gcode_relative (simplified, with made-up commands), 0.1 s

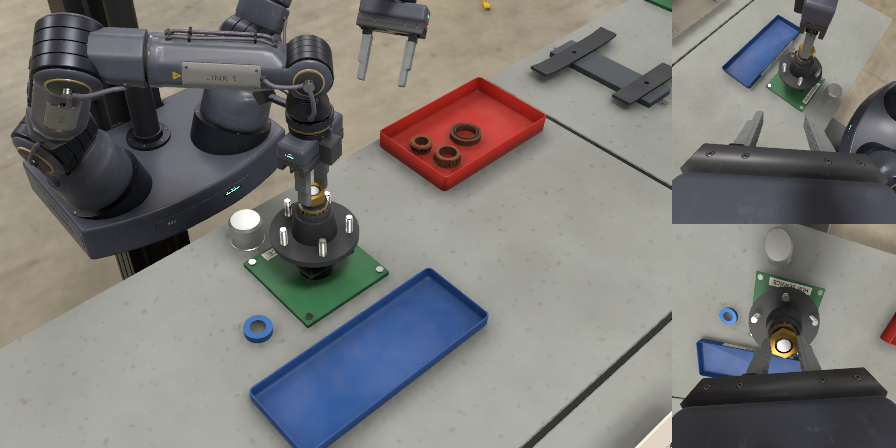R 465 41 191, 0 0 -100, -31 95 0, 36. L 392 251 271, 34 -54 -77, -85 -53 0, 58. Base. Camera 1170 -498 994, -55 45 -70, 64 76 -1

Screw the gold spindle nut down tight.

T1 G91 G1 X0.0 Y0.0 Z0.0 A-0.1 B0.1 C-12.5 S0.4
